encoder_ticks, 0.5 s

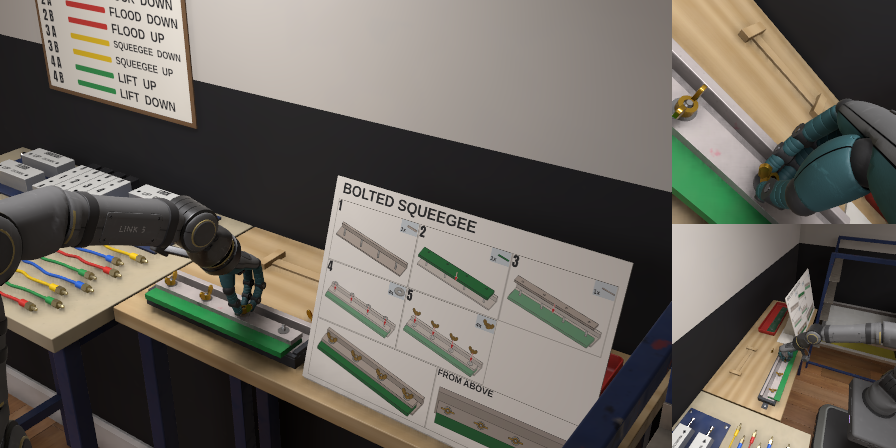R joints -45 10 -47 107 14 30 -10, 528 23 58, 0 0 -100, 100 1 0, 7, tips 13 28 105, 18 48 105, 4 47 106. Torso joints 442. Base. Camera -307 -802 784, 71 54 -45, 60 -80 -2
1534,2159,1509,3262,2208,2390,1939,7,13,28,105,18,48,105,4,47,106,442,0,0,2048

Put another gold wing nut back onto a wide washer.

1560,2189,1523,3228,2243,2405,1915,21,13,20,104,18,58,105,4,58,106,442,0,0,2048
